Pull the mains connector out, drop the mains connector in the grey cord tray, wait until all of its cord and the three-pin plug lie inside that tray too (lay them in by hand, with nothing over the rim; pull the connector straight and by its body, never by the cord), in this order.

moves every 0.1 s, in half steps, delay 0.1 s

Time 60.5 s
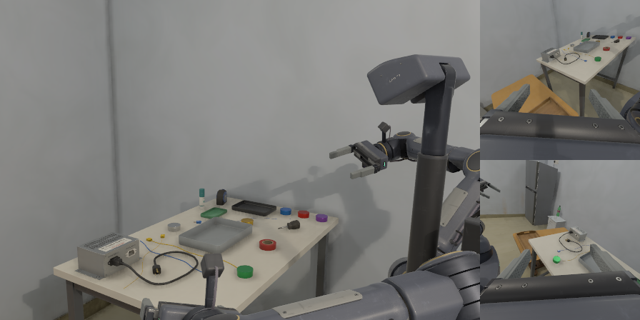C511 R580565569407524473466467588110e658555511 L479590408469530590594524524110e571566378

hold
R500496500 L500496500
R500490500e500490500 L500490500e500490500
R500478500e500478500 L500478500e500478500
R499468502e500466500 L499468502e498466499
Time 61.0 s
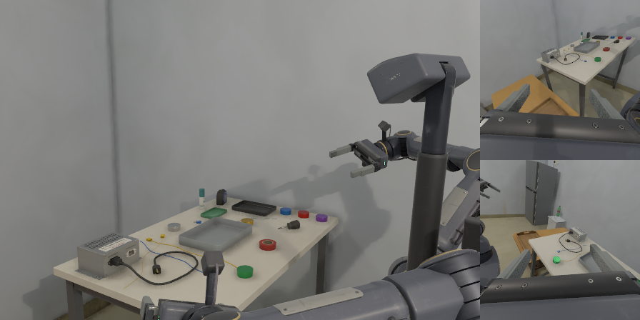C511 R580564569407524473466467588110e658554511 L479588408469530590594524524110e571566378

R499458502e500460500 L499458502e500460500
R499450502e500456500 L499450502e499454502
R500446500e500454500 L500448500e499454502
R500450500e500454500 L500450500e499454502
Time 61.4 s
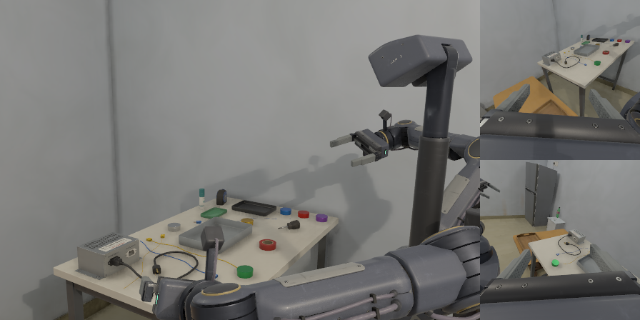C511 R580555569407524473466467588110e658547511 L479579408469530590594524524110e571558378

R498456499e500456500 L500454500e500456500
R498456499e500456500 L500454500e500456500
R500456500e500456500 L500456500e500456500
R500454500e500456500 L500456500e500456500
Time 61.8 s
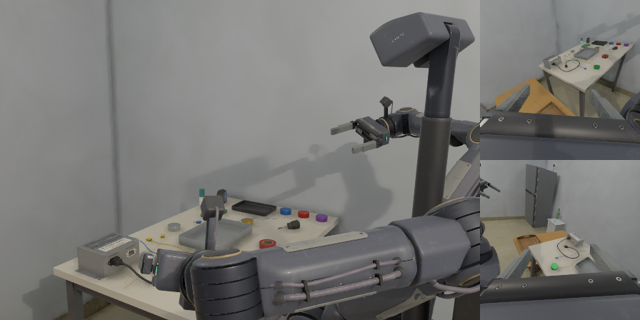C511 R580545569407524473466467588110e658537511 L479570408469530590594524524110e571549379

R499456502e500456500 L499456502e498456499
R499456502e500456500 L497456501e498456499
R500456500e500456500 L499456502e500456500
R500458500e500456500 L500458500e500456500
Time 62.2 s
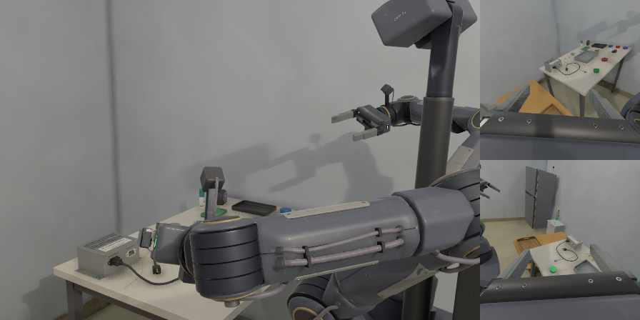C511 R580535569407524473466467588110e658526511 L479559408469530590594524524110e571537379

R500456500e500456500 L500456500e500456500
R499456502e500456500 L500456500e500456500
R497456501e500456500 L499456502e500456500
R498456499e500456500 L500456500e500456500
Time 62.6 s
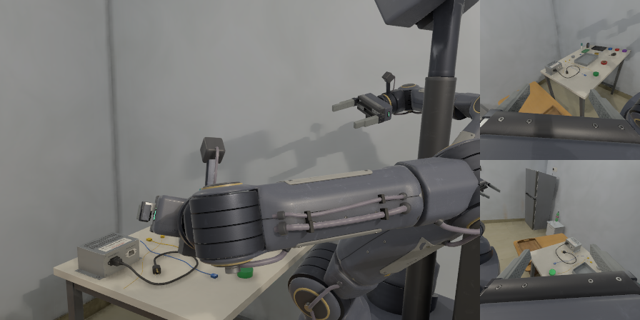C511 R580527569407524473466467588110e658519511 L479551408469530590594524524110e571530379

R500454500e500454500 L498454499e500456500
R500456500e500456500 L498456499e500458500
R499458502e500456500 L499458502e500456500
R499460502e500456500 L499460502e500458500
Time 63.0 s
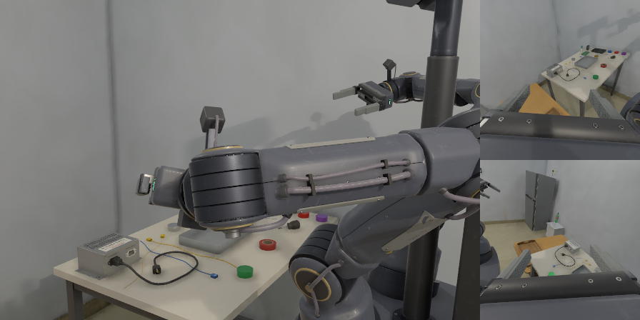C511 R580518569407524473466467588110e658510511 L479542408469530590594524524110e571521379

R500464500e500456500 L500464500e501458498
R500472500e501460498 L500472500e501462496
R500482500e503476499 L500482500e499476497
hold
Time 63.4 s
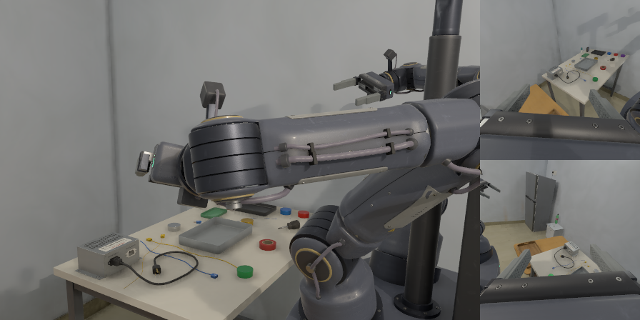C511 R580511569407524473466467588110e658500511 L479535408470530590594524524110e571512378

hold
hold
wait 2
B503498501
B509494504
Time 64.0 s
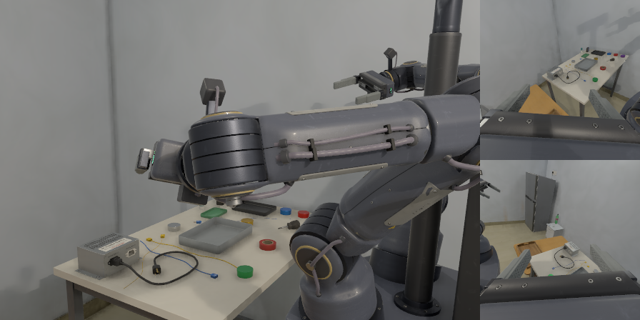C511 R580511569407524473466467588110e658500511 L479535408469530590594524524110e571512379

B517488508
R497502508 B525481513
B533475517
B540471520
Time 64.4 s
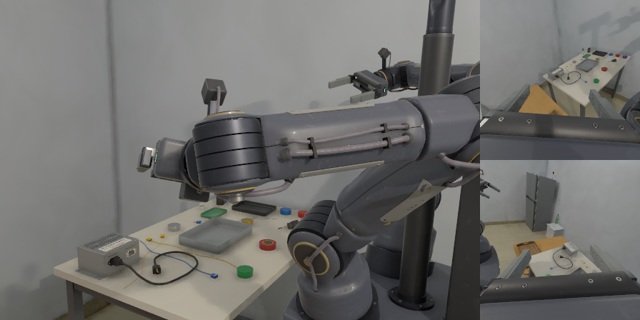C511 R576510576407524471464467587110e656500520 L479535412468530590594524526110e571512385

B546467522
B552463525
B556461527
B558460528
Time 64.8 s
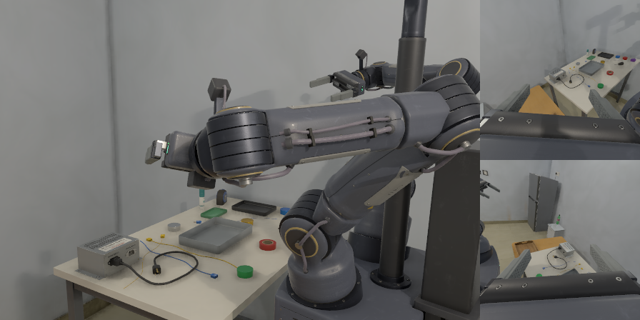C511 R565511597409524465459467585110e648500546 L478535428462530588592524532110e572512407

B559458529
B559458529
L499500501 B559458529
B555461527
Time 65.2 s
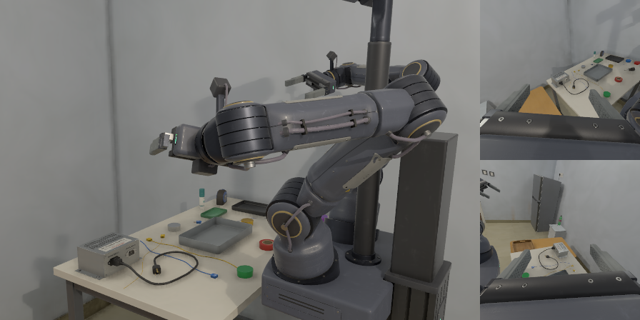C511 R546511628413524457451467581110e631500588 L475535451454530584588524540110e570512442

B551464525
B547467523
B540471519
B533476516
